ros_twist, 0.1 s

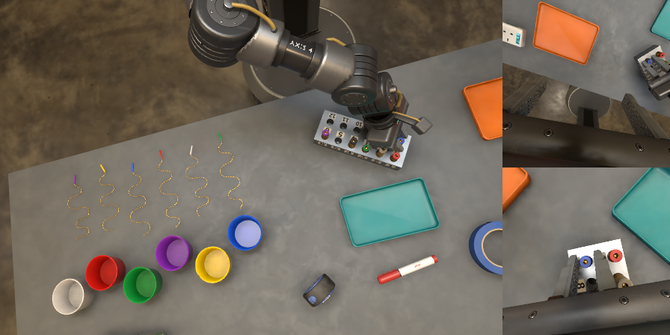R 653 -31 53, 33 37 -87, 74 -67 0, 23. L 617 181 289, 0 0 -100, 0 -100 0, 110. Camera 800 -336 865, -26 -4 -96, 35 93 -13

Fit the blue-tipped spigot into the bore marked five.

right_twist: {linear: {x: -0.006, y: 0.001, z: -0.004}, angular: {x: 0.00, y: 0.00, z: 0.00}}
right_gripper: {position: 0.000}
left_twist: {linear: {x: 0.000, y: 0.000, z: 0.000}, angular: {x: 0.00, y: 0.00, z: 0.00}}
left_gripper: {position: 0.110}
